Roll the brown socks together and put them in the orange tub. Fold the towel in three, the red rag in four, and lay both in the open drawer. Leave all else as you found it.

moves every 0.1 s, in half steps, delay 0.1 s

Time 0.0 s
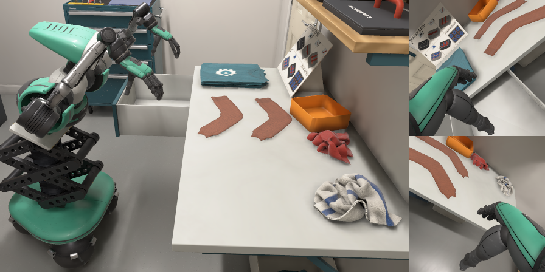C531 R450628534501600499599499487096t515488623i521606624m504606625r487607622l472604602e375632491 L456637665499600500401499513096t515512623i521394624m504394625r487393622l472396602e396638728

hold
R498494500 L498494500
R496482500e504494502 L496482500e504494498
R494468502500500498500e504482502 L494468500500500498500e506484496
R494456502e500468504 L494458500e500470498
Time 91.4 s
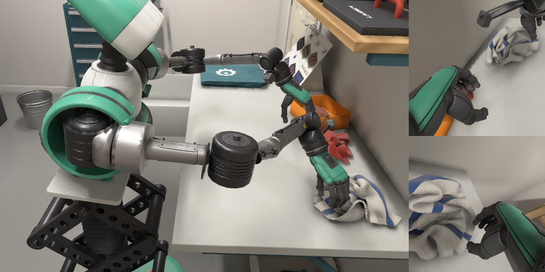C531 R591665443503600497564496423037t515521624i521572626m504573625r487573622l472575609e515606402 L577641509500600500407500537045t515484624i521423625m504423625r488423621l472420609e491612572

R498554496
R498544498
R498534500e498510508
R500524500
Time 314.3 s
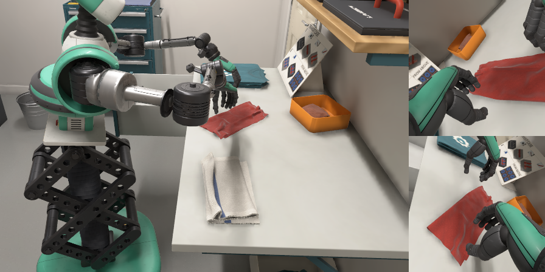C531 R519654562500600503553497585044t515517625i521576625m504576626r487577621l473578610e493601455 L527654610505600496403506524043t515483624i521424625m504424625r488423622l473421609e423622648

R528506474507490506500 L443504427492462500500
R528506474507490504500 L443506427492462500500
R525510478505490503500 L447510428494464500500
R516518488505490505500 L458518431493466502500e522526479
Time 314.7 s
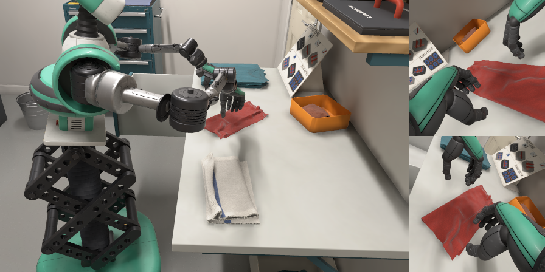C531 R525655557495600507546496588044t515517625i521576625m504576626r487577621l473578610e491603451 L515655595506600493400506497044t515483624i521424625m504424625r488423622l473421609e420625647

R504528499504490507500e501512504 L474530435491470502500e529530470
R490542514502492509500 L495546441491476502500
R479546523499496510500 L506554446491482504500
R480534520 L507538467493490502500
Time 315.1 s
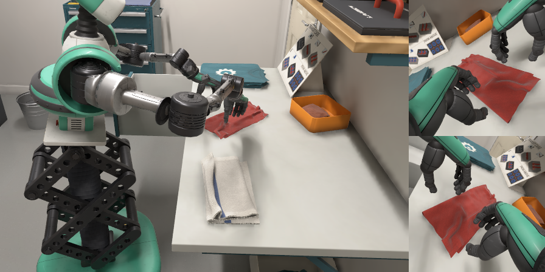C531 R527661556490599509540495592044t515517625i521576625m504576626r487577621l473578610e491606451 L508661579508599489404505472044t515483624i521424625m504424625r488423622l473421609e425632642

L503514488
L500500500
hold
R502504501 L500502500
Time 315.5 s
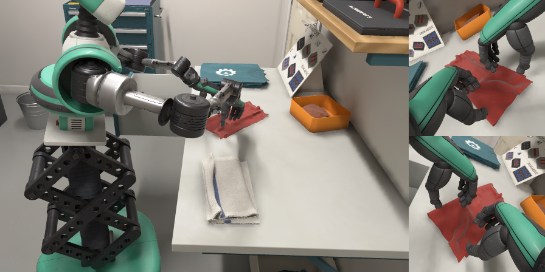C531 R525666558487599509539497592044t515517625i521576625m504576626r487577621l473578610e491608454 L509666575508599486405503468044t515483624i521424625m504424625r488423622l473421609e427635638

R508522502 L499522502499498502500
R513540506498502499500 L498540506501496502500
R511544505 L497544505
R507538504499502498500 L497538503
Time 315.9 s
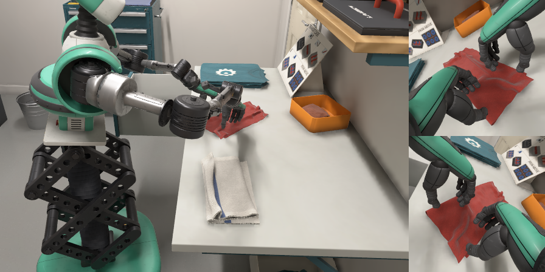C531 R526670559487599508540498592044t515517625i521576625m504576626r487577621l473578610e492610455 L509671576507599486406502467044t515483624i521424625m504424625r488423622l473421609e426637638

R504532501 L498532501
R500524500 L498526499
R500514500 L500514500
R500506500
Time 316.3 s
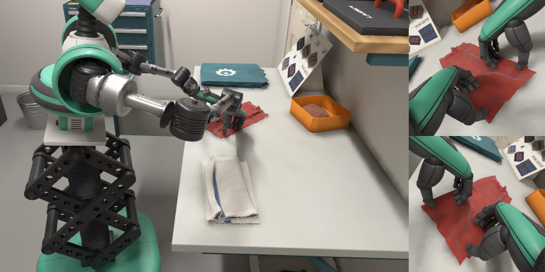C531 R527676559488599508540498591044t515517625i521576625m504576626r487577621l473578610e492613457 L509677576507599487406502466044t515483624i521424625m504424625r488423622l473421609e424639637

L500508500
Lm500499500
Rt500504500i500497500m500497500r500498500l500499500 Lt500497500i500502500m500503500r500503500l500503500
Rt500506500i500495500m500495500r500495500l500497500 L500508500502500501500t500495500i500504500m500505500r500505500l500506500
Rt500506500i500495500 Lr500505500
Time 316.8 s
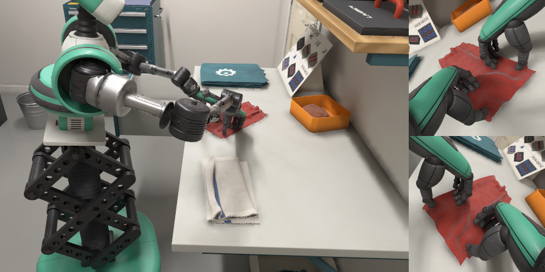C531 R527677559488599508540497591044t515517625i521576625m504576625r487576621l473578610e492613457 L508677576507599486406502466044t515483624i521424625m504424625r488424622l473421609e424639637

Rt500505500i500495500m500495500r500495500l500497500 Li500504500m500505500r500505500l500505500
Rt500505500i500495500m500496500r500496500l500496500 Lt500496500i500504500m500505500r500505500l500505500
Rt500505500i500495500m500496500r500496500 Li500504500m500505500r500505500l500505500
Rt500505500i500495500m500496501r500496500l500496500 Lt500496500i500504500m500505500r500505500l500505500
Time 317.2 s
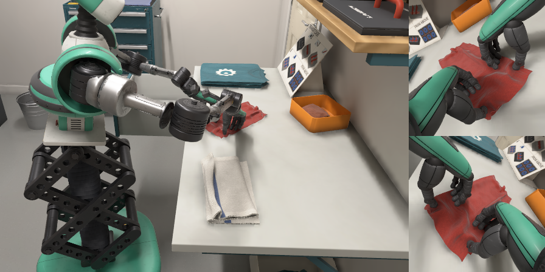C531 R527677559488599508540497591030t515524625i521568625m504570625r487570621l472574610e492613457 L508677576507599487406502466034t515480624i521430625m504431625r488431622l473429609e424639637

Rt500505500i500495500m500496501r500496500l500496500 Lt500496500i500504500m500505500r500505500l500505500
Rt500505500i500495500m500496500r500496500l500495500 Lt500496500i500504500m500505500r500505500l500505500
Rt499505500i500495500m500495500r500496500l500495500 Lt499496500i500504500m500505500r500505500l500505500
Rt499505500i500495500m500495500r500496500l500494500 Lt499496500i500504500m500505500r500505500l500505500
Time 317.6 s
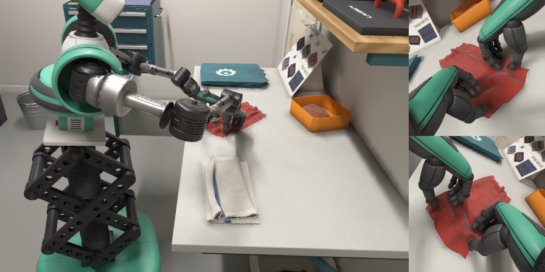C531 R527677559488599508540497591020t516529625i521562625m504566625r487565621l472568610e492613457 L509677576507599487406502466026t516477624i521435625m504437625r488437622l473436609e424639637

Rt499506500i500495500m500495500r500496500l500494500 Lt499495500i500504500m500505500r500505500l500504500
Rt500506500i500494500m500495500r500496500l500494500 Lt500495500i500504500m500505500r500505500l500505500
Rt500506499i500494500m500495500r500496500l500494500 Lt500495500i500504500m500505500r500505500l500505500
Rt500506499i500494500m500495500r500496500l500494500 Lt500495500i500504500m500505500r500505500l500505500
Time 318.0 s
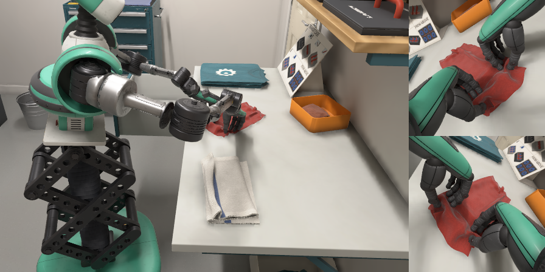C531 R527677559488599508540497591009t515535625i521556626m504560625r487560621l472561610e492613457 L509677576507599487406502466017t515473624i521440625m504442625r488443622l472441609e424639637

Rt500506499i500494499m500495500r500496500l500494500 Lt499495500i500504500m500505500r500506500l500505500
Ri500493499m500495500r500495500l500494500 Lt499495500i500504500m500506500r500506500l500505500
Rt500506499i500493498m500500499r500495500l500494499 Lt499495500i500504500m500506500r500506500l500505500
Rt500509497m500497499r500493500 Lt500494500i500505500m500501499l500504500
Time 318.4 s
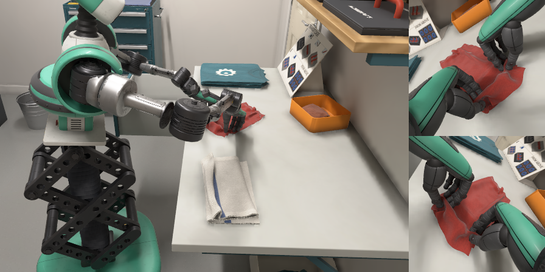C531 R527676560488599508540497591003t515537625i521553626m504558626r487556621l472555610e492613457 L509677576507599487406503467008t515468624i521444625m504446626r488449622l472447609e424639637

Rt502527489i498485494m500492497r500493500l501496500 Lt500494500i500505500
Rt505540478i497477489m500488495 Lt500493500i500505500
Rt506543474i497474486m501488494 Lt499495500i500506499
Ri498472486m501490495 Lt500490497m500502499
